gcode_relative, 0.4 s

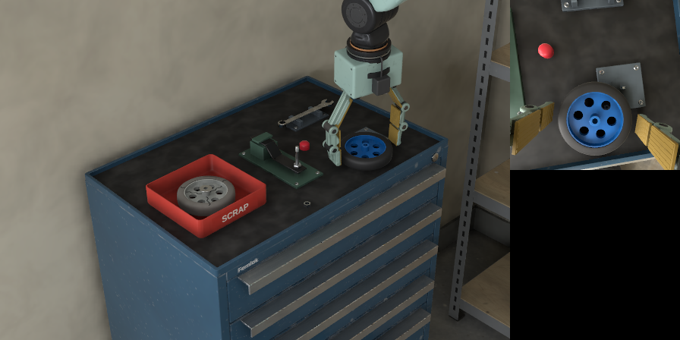R 858 -6 28, 5 -6 -100, -27 -96 5, 140. Camera -209 1211 1001, 65 -54 -54, -66 -75 -3

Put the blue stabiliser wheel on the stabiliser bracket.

G91 G1 X-0.2 Y0.0 Z-0.8 A0.0 B0.0 C0.0 S108.3
